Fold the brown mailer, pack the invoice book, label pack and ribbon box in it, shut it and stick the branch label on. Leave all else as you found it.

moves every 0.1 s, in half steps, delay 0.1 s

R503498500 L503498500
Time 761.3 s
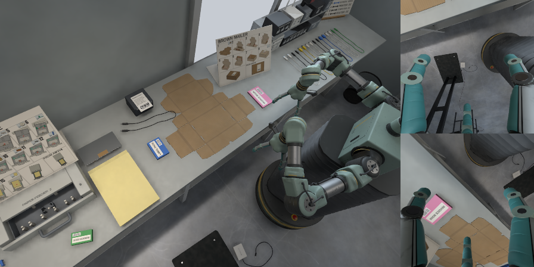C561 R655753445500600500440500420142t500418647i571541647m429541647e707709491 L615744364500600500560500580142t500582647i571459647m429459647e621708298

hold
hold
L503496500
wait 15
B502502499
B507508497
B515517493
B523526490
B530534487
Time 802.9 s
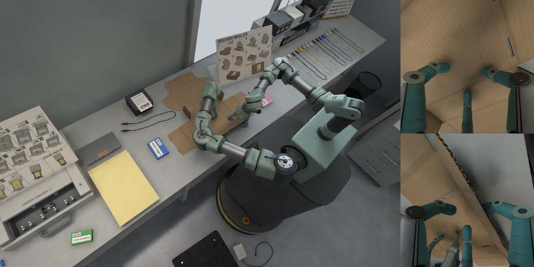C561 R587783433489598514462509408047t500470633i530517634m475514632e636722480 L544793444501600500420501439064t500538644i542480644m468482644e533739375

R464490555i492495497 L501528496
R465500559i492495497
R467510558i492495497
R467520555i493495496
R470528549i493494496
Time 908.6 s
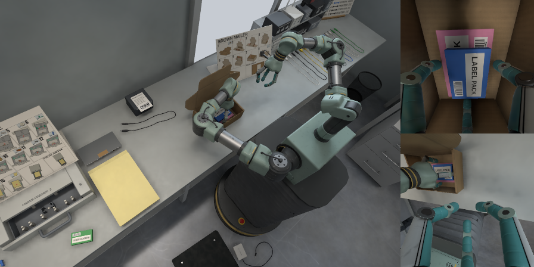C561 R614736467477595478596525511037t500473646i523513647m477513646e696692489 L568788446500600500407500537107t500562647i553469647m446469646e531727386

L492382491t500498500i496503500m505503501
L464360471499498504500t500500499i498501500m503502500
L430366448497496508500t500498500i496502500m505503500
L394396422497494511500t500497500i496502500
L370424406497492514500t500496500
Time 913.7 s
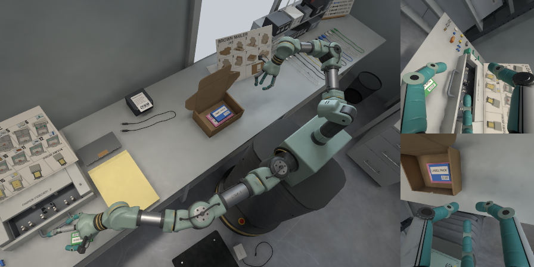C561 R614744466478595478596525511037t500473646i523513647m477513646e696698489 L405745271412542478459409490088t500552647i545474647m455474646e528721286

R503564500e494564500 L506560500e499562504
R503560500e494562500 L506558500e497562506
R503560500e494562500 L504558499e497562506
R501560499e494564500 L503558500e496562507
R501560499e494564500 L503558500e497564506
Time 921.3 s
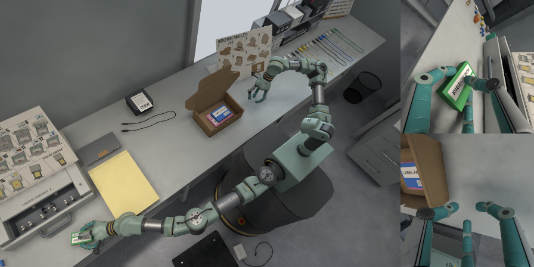C561 R614773466478595478596525511037t500473646i523513647m477513646e696729489 L406789272412543481458410491028t500501643i530485646m470486646e528756286

R503452500e494452500 L504450501e497454503
R503436500e494440500 L504434501e499442501
R503426500e494432500 L504424501e499436501
R503424500e493432498 L503422500e499434501
R501428499e494434500 L503426500e497436503
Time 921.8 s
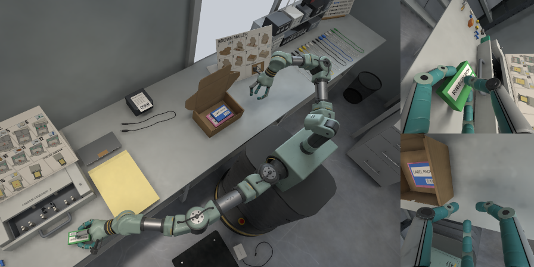C561 R614765466478595478596525511037t500473646i523513647m477513646e696721489 L406781272412543481458410491028t500501643i530485646m470486646e528748286

R501434499e494438500 L504432499e499438504
R503438500e494440500 L504434501e499438504
R503436500e494438500 L504434501i478506492e497438503
R503438500e496440501 L504434501e499438504
R503438500e496438501 L504434499e499438504
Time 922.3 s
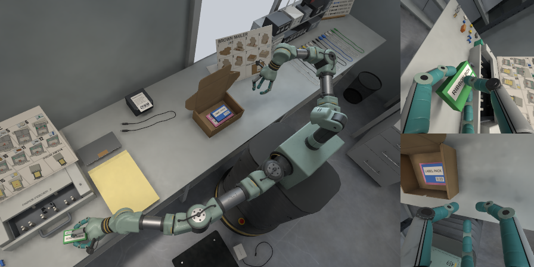C561 R614751466478595478596525511037t500473646i523513647m477513646e696709489 L406767272412543481458410491028t500501643i530485646m470486646e528736286

R504438499e496438501 L504434499t500495497e497438506
R504436499e496436501 L504432499e497436506
R504438499e496438501 L503436500e497436506
R503446500e496442501 L504444501e496438507
R503460500 L504458501m522506492e496454507
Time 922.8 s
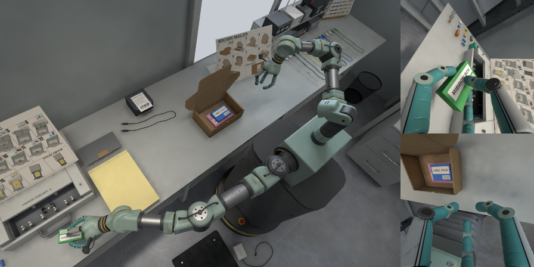C561 R614739466478595478596525511037t500473646i523513647m477513646e696697489 L406755272412543481458410491029t500501643i530485646m470486646e528724286

hold
hold
Lm523505492
Li477506492
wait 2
L505486551499512501500
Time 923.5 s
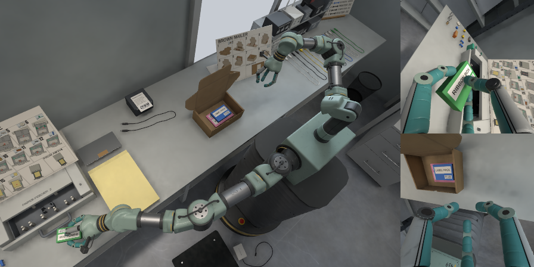C561 R614736466478595478596525511037t500473646i523513647m477513646e696692489 L405752272412543481458410491029t500501643i530485646m470485646e528718286

L506476603499524501500
L506468650500534500500
L509464670500538500500i477506491
L516466674500542500500
L523470676500544500500
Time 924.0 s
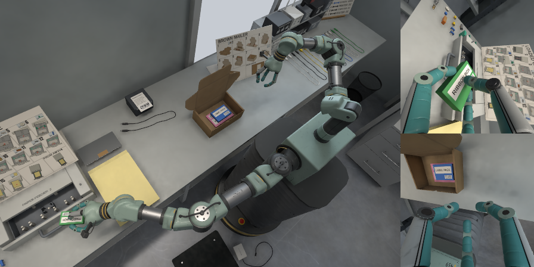C561 R614736466478595478596525511037t500473646i523513647m477513646e696692489 L406749290410543493457410497029t500501643i530485646m470485646e529718285

L533474674500550500500
L541480672501554501500t500496498
L551484670501556501500
L559488666500558500500
L566490665500558500500
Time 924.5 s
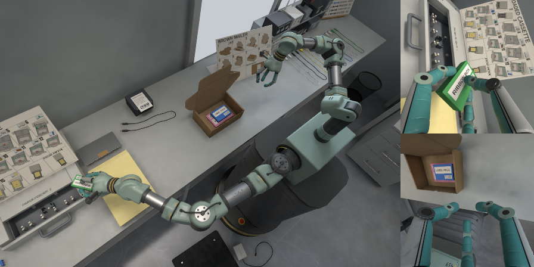C561 R614736466478595478596525511037t500473646i523513647m477513646e696691489 L411745324412543521459410510029t500501643i530485646m470485646e529717285

L570492664500560500500
L580494660500560500500
L588494657500562500500
L600496648500562500500
L610496642500564500500
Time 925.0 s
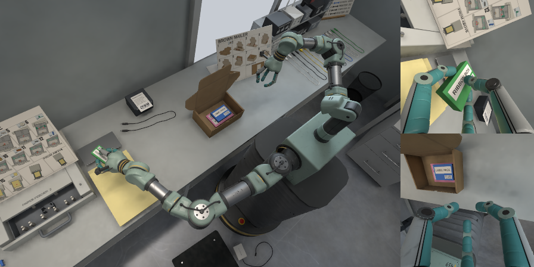C561 R614736466478595478596525511037t500473646i523513647m477513646e696691489 L422744352424543549464410524029t500501643i530485646m470485646e528717287

L620498632500566500500
L630500625500566500500
Re497500500 L636502616500566500500e491496514
L641502611501566499500i476506491
L647502602501566499500
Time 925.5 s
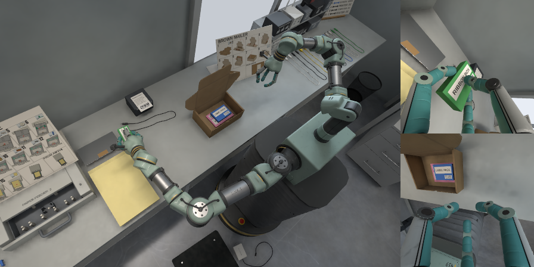C561 R614736466478595478596525511037t500473646i523513647m477513646e696691489 L446745381453543577478410537029t500501643i530485646m470485646e527717288

L653504597500568500500
L657506587500566500500
L662508580500566500500
L665508569500564500500
L669510562500564500500
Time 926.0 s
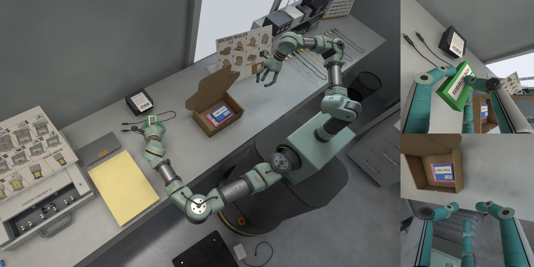C561 R614736466478595478596525511037t500473646i523513647m477513646e696691489 L472747398486543589494410543029t500501643i530485646m470485646e525717291

Re497500500 L672512553499562501500e485500528
L673512549497562500500e483498534
L672514550497562500500t500496498i476505491e478498546
L670514555497560500500
L667518563497550500500
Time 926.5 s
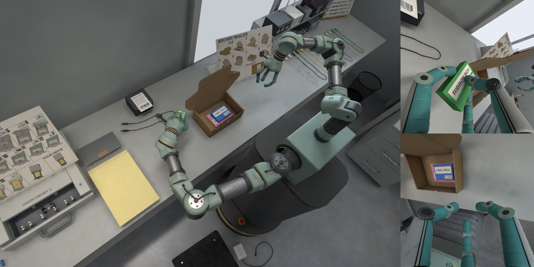C561 R614736466478595478596525511037t500473646i523513647m477513646e696691489 L508750410525544586513410542029t500501643i530485646m470485646e523717296

L666520570497536500500
L663522579499526501500i477506491
L661520586500518500500e470496593
L657522593500516500500
L653522597500514500500t500497498
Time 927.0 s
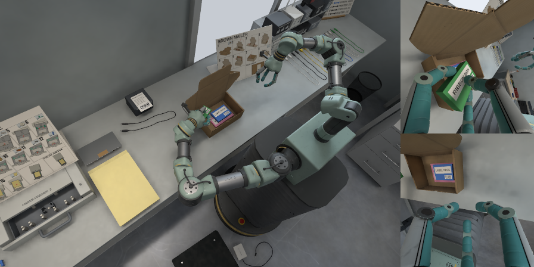C561 R614736466478595478596525511037t500473646i523513647m477513646e696691489 L536754422545546577523411539029t500501643i530485646m470485646e518718309

L647532600499512501500
L637540598499512501500
L613550585
L583552568500508500500
L549540542
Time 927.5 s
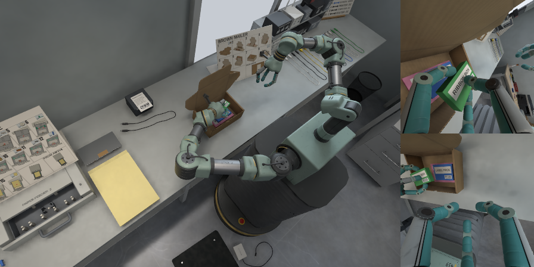C561 R614736466478595478596525511037t500473646i523513647m477513646e696691489 L563760440551547572527411538029t500501643i530485646m470485646e514715335

hold
hold
hold
hold
hold
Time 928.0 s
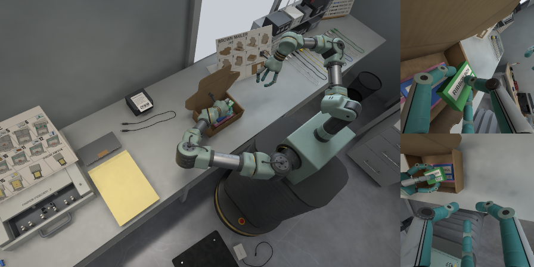C561 R614736466478595478596525511037t500473646i523513647m477513646e696691489 L571766447553546571528411537029t500501643i530485646m470485646e515717343

hold
Lm524505491
L503498497
L501500496
Lm523504492
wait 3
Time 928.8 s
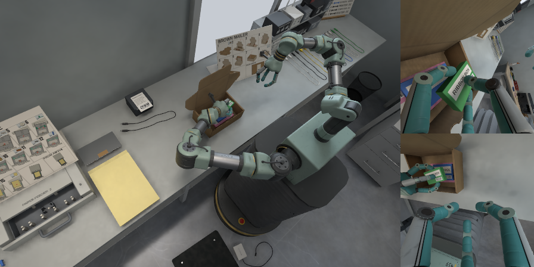C561 R614736466478595478596525511037t500473646i523513647m477513646e696691489 L571767447553546571528411537029t500501643i530485646m470485646e515717343

L499518499
L493540498t500498499
L490560498
L487566498501500499500
L493558498
L496548499
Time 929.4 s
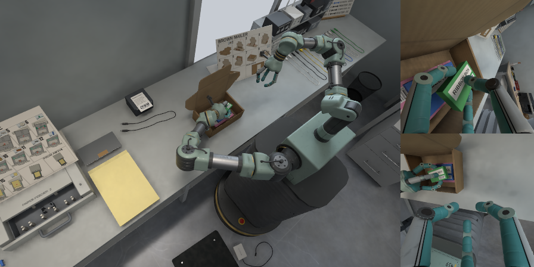C561 R614736466478595478596525511037t500473646i523513647m477513646e696691489 L570774447554546571528411537029t500501643i530485646m470485646e515724343

L500534497i476505491
L501526499i483506494m518504494
Lt500499500i494501499m506501499
Lt500501500i501500500m499500500
Lt500502500i501498500m498499500
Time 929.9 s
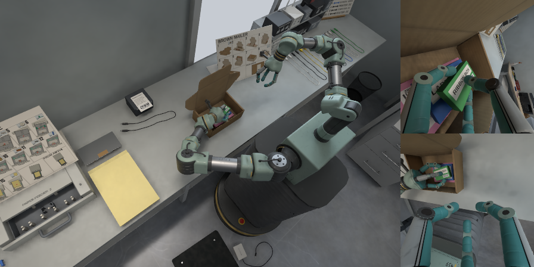C561 R614736466478595478596525511037t500473646i523513647m477513646e696691489 L569782447554546571527411537029t500501643i530485646m470485646e516731342

Lt500504500i502498500m498499500
Lt500505500i503498500m497498500
Lt500519502i507495500m493494500
Lt500524502i505495500m495495500
Lt500521502i502497500m498497500
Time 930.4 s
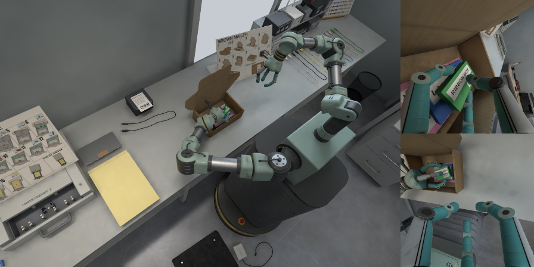C561 R614736466478595478596525511037t500473646i523513647m477513646e696691489 L569782447554546571527411537038t500506644i533483646m466483646e516732342

Lt500512501i498500500m503500500
Lt500505501m505502500
Li497500501m506503501
Lm506503500
Li499499500m506503500
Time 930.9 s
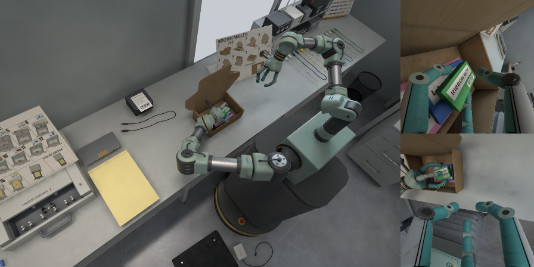C561 R614736466478595478596525511037t500473646i523513647m477513646e696691489 L569782447554546571527411537057t500530646i536480646m466480646e516732342

Li500499500m505503500
Lm504502500
hold
Lm503502500
Lm504502500
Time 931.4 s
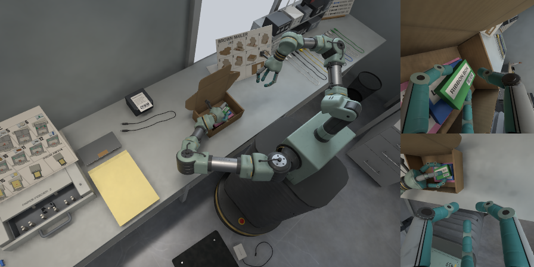C561 R614736466478595478596525511037t500473646i523513647m477513646e696691489 L569782447554546571527411537053t500531647i535481647m471484647e516732342

Li499498500m504502499
Lm504501499
hold
Lt500503500i501497499m501499499
L501496499i502496499m500498499
